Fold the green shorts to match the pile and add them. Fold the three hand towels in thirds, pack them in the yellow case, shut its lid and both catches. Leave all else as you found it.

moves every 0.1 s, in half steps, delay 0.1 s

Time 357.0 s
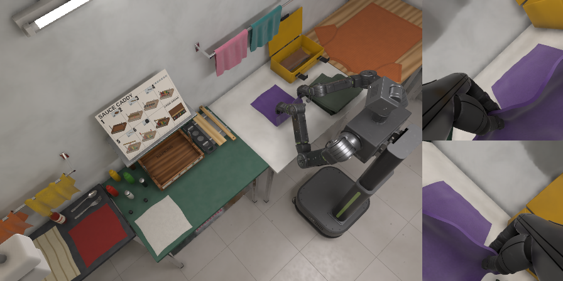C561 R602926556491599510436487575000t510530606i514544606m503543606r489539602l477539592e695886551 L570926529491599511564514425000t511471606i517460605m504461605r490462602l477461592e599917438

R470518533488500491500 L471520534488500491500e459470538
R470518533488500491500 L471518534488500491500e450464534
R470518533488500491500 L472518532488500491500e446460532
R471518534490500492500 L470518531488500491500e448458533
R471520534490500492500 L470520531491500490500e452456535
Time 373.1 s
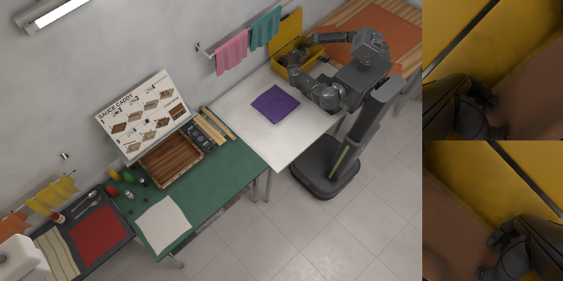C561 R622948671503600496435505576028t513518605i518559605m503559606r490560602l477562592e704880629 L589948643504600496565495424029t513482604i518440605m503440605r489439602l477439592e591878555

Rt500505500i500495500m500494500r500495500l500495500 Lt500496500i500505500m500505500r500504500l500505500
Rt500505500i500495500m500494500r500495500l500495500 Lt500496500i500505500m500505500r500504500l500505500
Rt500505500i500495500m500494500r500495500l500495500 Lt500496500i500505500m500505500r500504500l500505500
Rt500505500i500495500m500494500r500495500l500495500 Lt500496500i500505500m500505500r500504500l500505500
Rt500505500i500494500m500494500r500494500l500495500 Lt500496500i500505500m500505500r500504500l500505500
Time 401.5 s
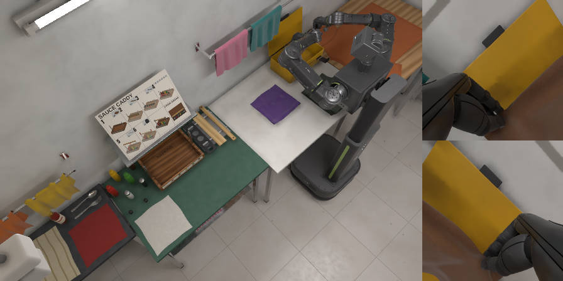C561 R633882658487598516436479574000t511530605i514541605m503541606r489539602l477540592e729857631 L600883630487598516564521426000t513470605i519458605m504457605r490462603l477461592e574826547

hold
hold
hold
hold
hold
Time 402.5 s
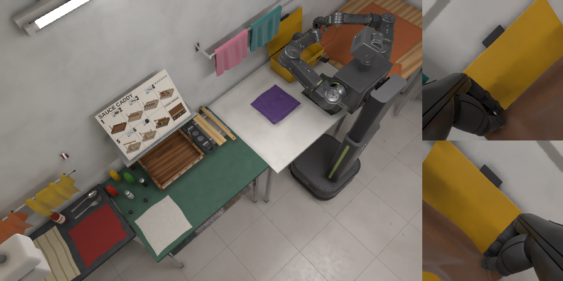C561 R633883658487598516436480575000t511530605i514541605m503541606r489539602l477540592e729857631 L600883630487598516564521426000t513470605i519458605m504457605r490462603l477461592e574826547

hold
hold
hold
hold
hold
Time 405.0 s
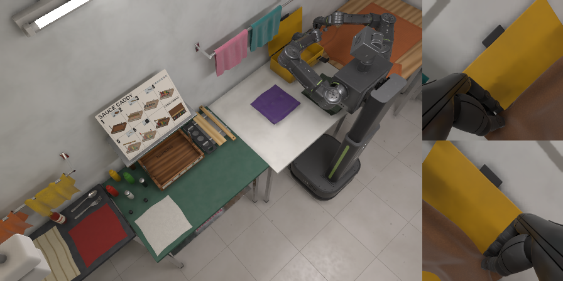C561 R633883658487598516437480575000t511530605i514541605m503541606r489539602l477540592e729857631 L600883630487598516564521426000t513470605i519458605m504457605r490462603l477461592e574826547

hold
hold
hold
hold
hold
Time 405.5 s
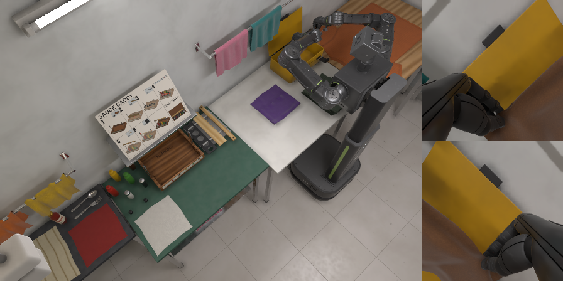C561 R633883658487598516437480575000t511530605i514541605m503541606r489539602l477540592e729857631 L600883630487598516564521426000t513470605i519458605m504457605r490462603l477461592e574826547

hold
hold
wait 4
R501480496505500504500 L502482494505500504500e508476497
R502462494510500508500 L503464493510500508500e516456493
R505446493513500511500 L504448491513500511500e523438490
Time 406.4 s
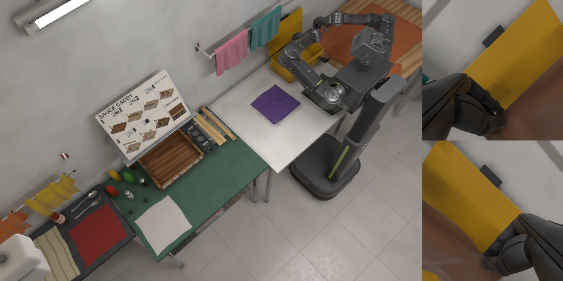C561 R633882658486598516437479574000t511530605i514541605m503541606r489539602l477540592e729857631 L600882630486598516563521426000t513470605i519458605m504457605r490462603l477461592e574825547

R506442491515500512500 L504442491513500511500e526436489
R504442491515500512500 L504442491513500511500e529434486
R503444493515500510500 L503444493515500512500e531436487
R503444493515500510500 L503444493515500512500e529444486
R503444493515500512500 L503442493515500512500e530446484
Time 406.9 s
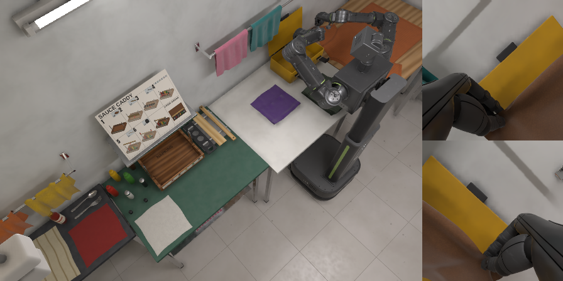C561 R634870657478594526439466571000t511530605i514541605m503541606r489539602l477540592e732854631 L600870629478594526561535429000t513470605i519458605m504457605r490462603l477461592e580809544

R506444491515500512500 L504444491515500512500e533448483
R506442490515500512500 L504444489515500512500e529454481
R506444490516500513500 L507444488515500512500e526460484
R506444490516500513500 L507444488516500513500e528460483
R506444490516500515500 L506444490516500513500e535456482
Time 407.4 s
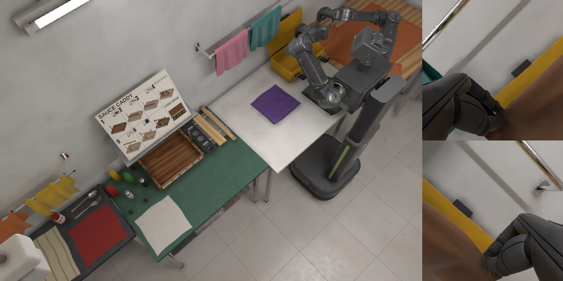C561 R635858656470588536443453567000t511530605i514541605m503541606r489539602l477540592e734852630 L601858628469588536557547433000t513470605i519458605m504457605r490462603l477461592e586799540

R506444490516500515500 L504444489516500515500e533460481
R506444490516500513500 L504444489516498515500e526468482
R506446490516500513500 L506446490516498513500e519476484
R504460491 L504462491512500509500
hold
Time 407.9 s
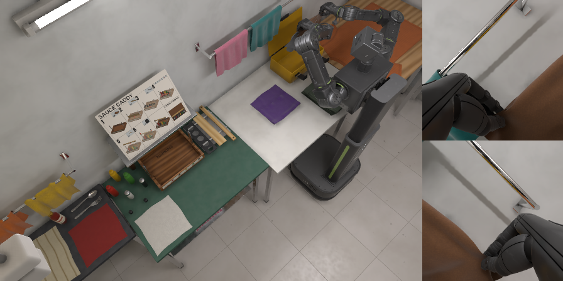C561 R636847655461580546448440561000t511530605i514541605m503541606r489539602l477540592e736850629 L602847627461580545552560439000t513469605i519458605m504457605r490462603l477461592e592793536

hold
R499498497502500501500
hold
hold
hold
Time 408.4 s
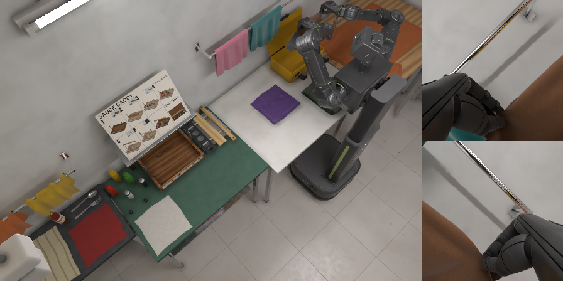C561 R636845655460579547449438560000t511530605i514541605m503541606r489539602l477540592e736850629 L602845627460579547551561440000t513469605i519458605m504457605r490462603l477461592e592792536

hold
L500498496
hold
hold
hold
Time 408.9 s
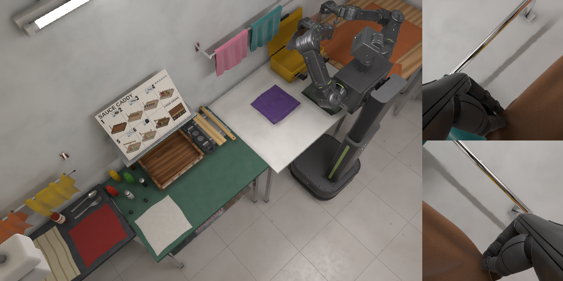C561 R636845655460579547449438560000t511530605i514541605m503541606r489539602l477540592e736850629 L602845627460579547551561440000t513469605i519458605m504457605r490462603l477461592e592792536

hold
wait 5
B496503500
B487510500
B476518499
B467525499
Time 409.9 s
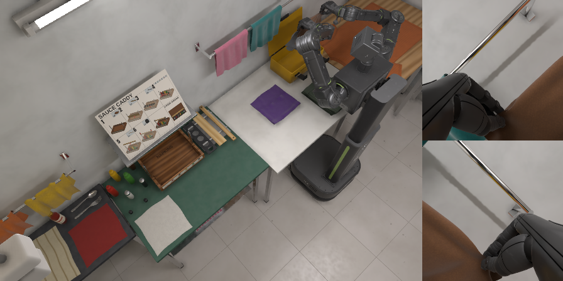C561 R636846653460579546449439560000t511530605i514541605m503541606r489539602l477540592e737850623 L603846624460579546551561440000t513469605i519458605m504457605r490462603l477461592e592792529

B459531499
B453535500
B449538499
B448540499
B448540499
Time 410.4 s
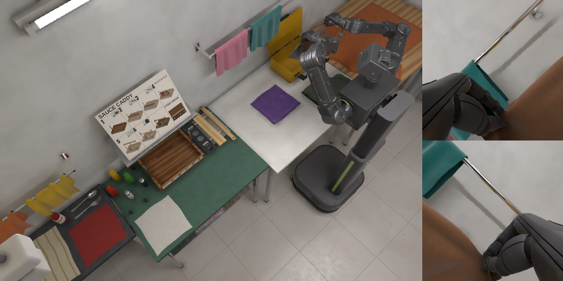C561 R638845622460579547449438560000t511530605i514541605m503541606r489539602l477540592e739850592 L605845593460579547551561440000t513469605i519458605m504457605r490462603l477461592e594792499

B449538499
B453535499
B460531499
B468524500
B477517500
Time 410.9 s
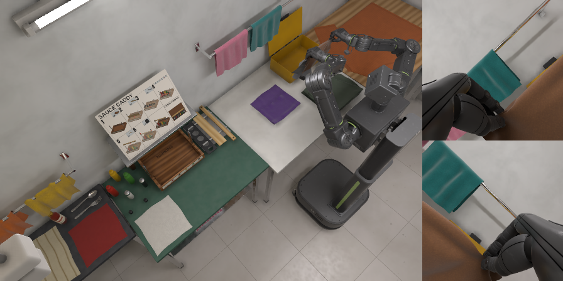C561 R641845591460579548449438560000t511530605i514541605m503541606r489539602l477540592e741850563 L607845563460579547551562440000t513469605i519458605m504457605r490462603l477461592e596792472

B488509500
B496504500
B500505500
B500510500
B500516500
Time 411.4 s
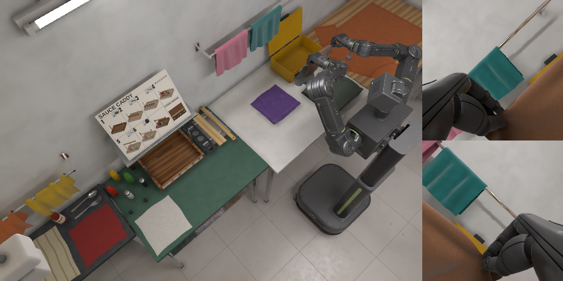C561 R640846587460579547449439561000t511530605i514541605m503541606r489539602l477540592e740850558 L607846558460579547551561439000t513469605i519458605m504457605r490462603l477461592e595792466

B499522500
B498528500
B498533500
B498537500
B498542500
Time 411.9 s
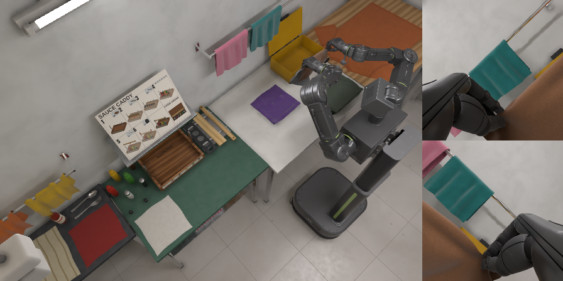C561 R630845576460579547449438560000t511530605i514541605m503541606r489539602l477540592e729850548 L597845548460579547551562440000t513469605i519458605m504457605r490462603l477461592e583792456

B497547500
B497552500
B497556500
B496560500
B496563500
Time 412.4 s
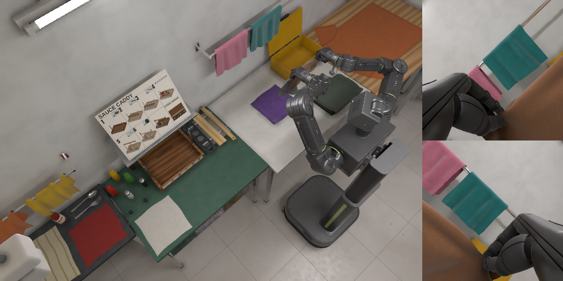C561 R613845560460579547449438560000t511530605i514541605m503541606r489539602l477540592e713850533 L580845532460579547551561440000t513469605i519458605m504457605r490462603l477461592e568792441

B496566500
B496569500
B496571500
B496573500
B496575500
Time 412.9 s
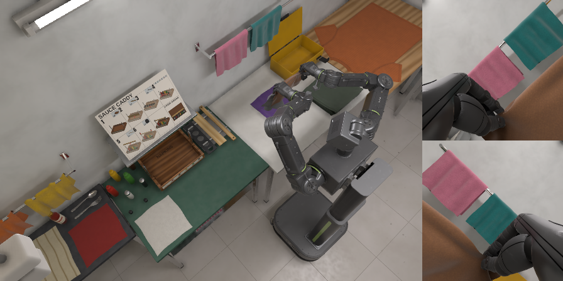C561 R585845533460579547449438560000t511530605i514541605m503541606r489539602l477540592e683850504 L552845505460579547551561440000t513469605i519458605m504457605r490462603l477461592e537792411

B496576500
B495577500
B495577500
B496577500
B496577500
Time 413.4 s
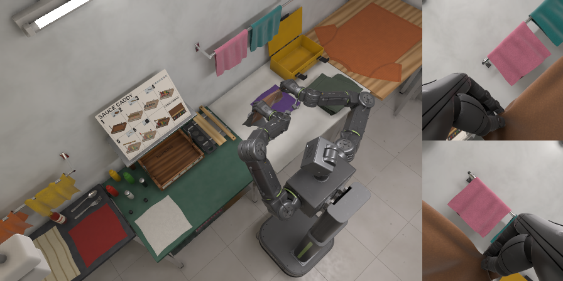C561 R556845505460579547449438560000t511530605i514541605m503541606r489539602l477540592e654850476 L523845477460579547551561440000t513469605i519458605m504457605r490462603l477461592e508792384

B495576500
B495574500
B496573500
B496571500
B496568500
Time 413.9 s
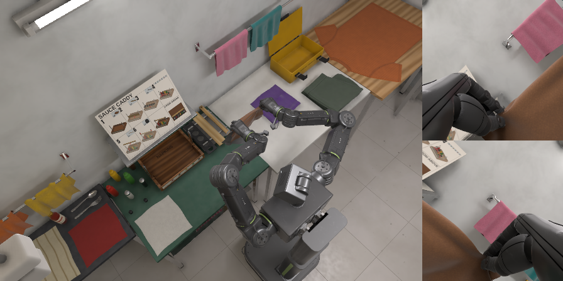C561 R528845478460579547449438560000t511530605i514541605m503541606r489539602l477540592e626850449 L494845450460579547551561440000t513469605i519458605m504457605r490462603l477461592e480792357

B496565500
B497562500
B497558500
B497554500
B497550500
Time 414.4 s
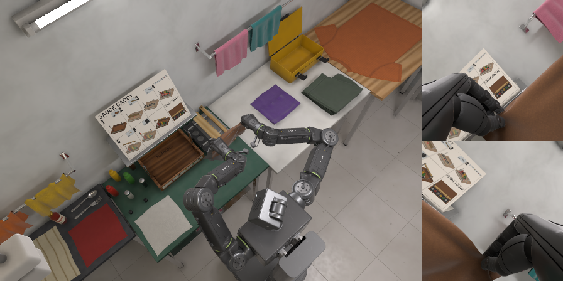C561 R504845456461579547449438560000t511530605i514541605m503541606r489539602l477540592e603850427 L470845427461579547551561440000t513469605i519458605m504457605r490462603l477461592e457792335

B497545500
B498540500
B498536500
B498531500
B498525500
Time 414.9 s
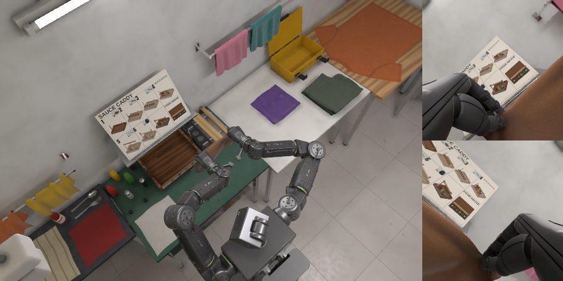C561 R488845441461579547449438560000t511530605i514541605m503541606r489539602l477540592e588850413 L454845412461579547551561440000t513469605i519458605m504457605r490462603l477461592e442792321

B499519500
B499514500
B500508500
hold
hold
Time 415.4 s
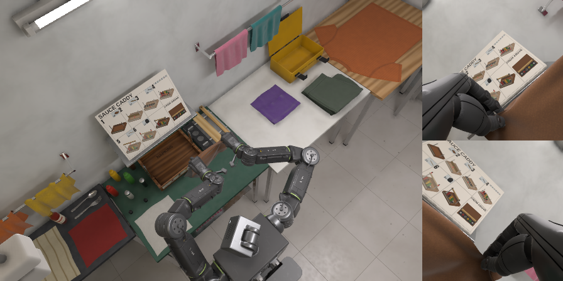C561 R482845435461579547449438560000t511530605i514541605m503541606r489539602l477540592e583850408 L449845407461579547551561440000t513469605i519458605m504457605r490462603l477461592e438792316

hold
hold
hold
hold
hold
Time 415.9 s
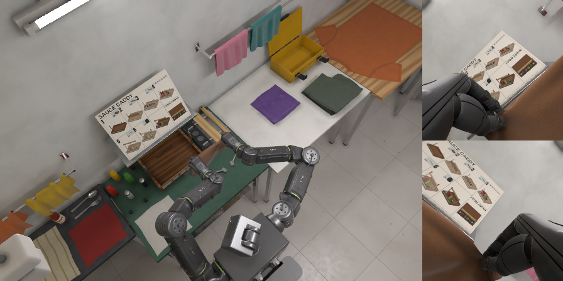C561 R483845435460579547449438560000t511530605i514541605m503541606r489539602l477540592e583850408 L449845407460579547551561440000t513469605i519458605m504457605r490462603l477461592e438792316

hold
hold
hold
hold
hold
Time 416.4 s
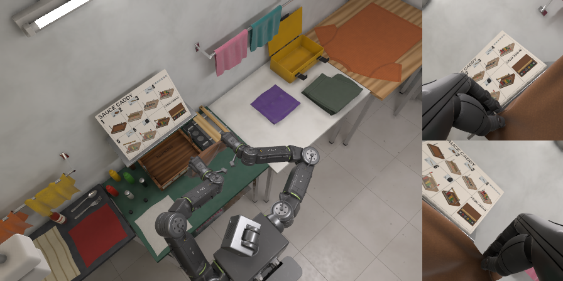C561 R482845435460579547449438560000t511530605i514541605m503541606r489539602l477540592e583850408 L449845407460579547551561440000t513469605i519458605m504457605r490462603l477461592e438792316

hold
hold
hold
hold
R500498496
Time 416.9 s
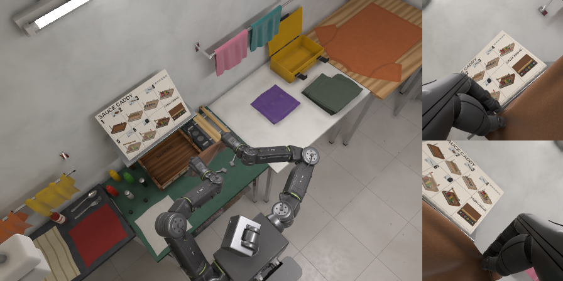C561 R482845435460579547449438560000t511530605i514541605m503541606r489539602l477540592e583850408 L449845407460579547551561440000t513469605i519458605m504457605r490462603l477461592e438792316

hold
hold
hold
hold
hold
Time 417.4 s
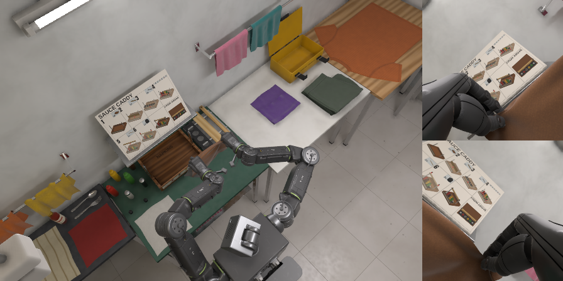C561 R482845435460579547449438560000t511530605i514541605m503541606r489539602l477540592e583850408 L449845407460579547551561440000t513469605i519458605m504457605r490462603l477461592e438792316

hold
hold
hold
hold
hold
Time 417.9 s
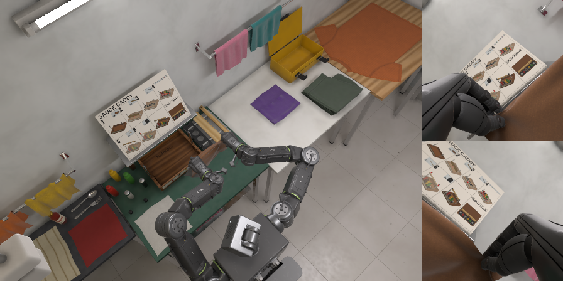C561 R482845435460579547449438560000t511530605i514541605m503541606r489539602l477540592e583850408 L449845407460579547551561440000t513469605i519458605m504457605r490462603l477461592e438792316

hold
hold
hold
hold
hold
hold
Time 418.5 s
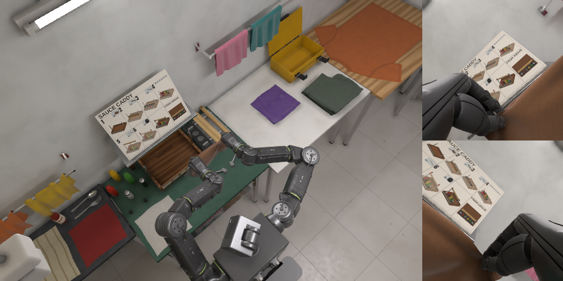C561 R482845435460579547449438560000t511530605i514541605m503541606r489539602l477540592e583850408 L449845407460579547551561440000t513469605i519458605m504457605r490462603l477461592e438792316

hold
hold
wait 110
R489524513499500497500 L489524511499500497500
R480548529495500496500 L481548527495500496500
R470570542493500495500 L471570540493500495500
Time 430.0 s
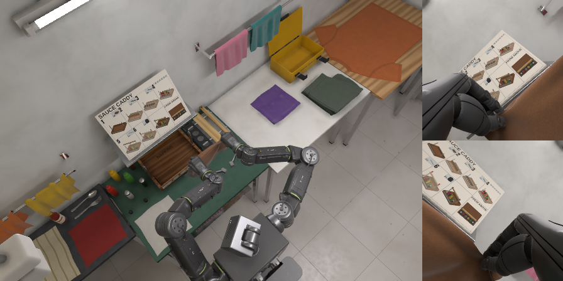C561 R482847436461579547449439561000t511530605i514541605m503541606r489539602l477540592e583850409 L448847408461579547551561439000t513469605i519458605m504457605r490462603l477461592e437793317

R469576546493498495500 L469576546493500495500e475566548
R467578545493498495500 L467578545493500495500e466578547
R468576543494498493500 L470576544494500493500e467582545
R469576541494500493500 L470576542494500493500e466590542
R471576540493500495500 L471578540496500494500e473590541
